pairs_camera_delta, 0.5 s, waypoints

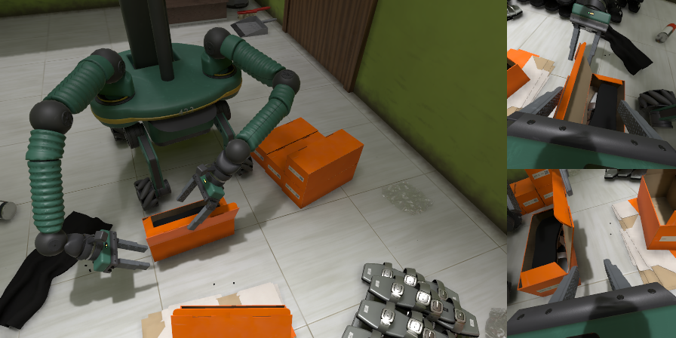R -336 269 1028, 68 32 65, 31 68 -66, 51. L -210 134 1058, -63 71 31, -41 -65 64, 110. Base. Camera 1050, 3 -71 -70

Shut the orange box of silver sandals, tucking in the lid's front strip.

R: position x=+68 y=-6 z=+38 rotation rx=-0.1 ry=-0.1 rz=-0.3 | L: position x=-36 y=-44 z=+68 rotation rx=-0.1 ry=+0.0 rz=+0.4 grip=-5 | base forward=+0 left=+0 turn_left=+0.1
